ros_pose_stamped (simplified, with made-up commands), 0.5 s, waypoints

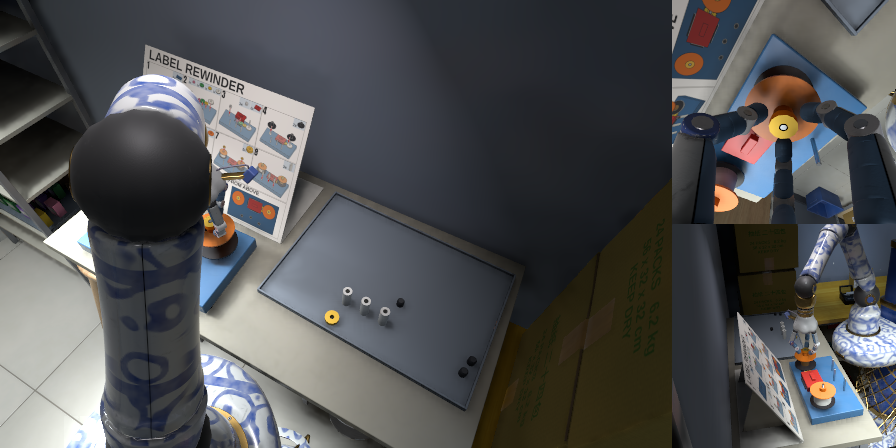R 446 82 122, 0 0 -100, -97 25 0, 35, tips 0 -26 146, 22 13 147, -22 12 147. Camera -12 -192 756, 61 5 -79, 12 -99 4
pose: {position: {x: 0.4465, y: 0.0819, z: 0.1221}, orientation: {x: 0.613, y: -0.790, z: 0.002, w: 0.001}}
gripper: {position: 0.0353}
thumb: {thumb_x: 0.0000, thumb_y: -0.0257, thumb_z: 0.1465}
index: {index_x: 0.0223, index_y: 0.0129, index_z: 0.1469}
middle: {middle_x: -0.0222, middle_y: 0.0124, middle_z: 0.1467}

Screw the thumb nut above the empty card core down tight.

pose: {position: {x: 0.4464, y: 0.0819, z: 0.1217}, orientation: {x: 0.732, y: -0.681, z: 0.002, w: 0.001}}
gripper: {position: 0.0089}
thumb: {thumb_x: 0.0000, thumb_y: -0.0178, thumb_z: 0.1465}
index: {index_x: 0.0132, index_y: 0.0074, index_z: 0.1470}
middle: {middle_x: -0.0155, middle_y: 0.0093, middle_z: 0.1469}
